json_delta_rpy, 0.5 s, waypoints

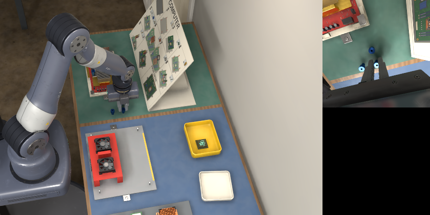R 395 197 845, 0 0 -100, 100 0 0, 13. Base. Camera 236 -845 2269, 17 57 -80, 98 -21 6

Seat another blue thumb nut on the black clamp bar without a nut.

{"arm": {"position": {"x": -0.7, "y": 11.1, "z": 50.7}, "rotation": {"roll": -0.1, "pitch": 0.1, "yaw": 2.5}, "grip": 0.10}}
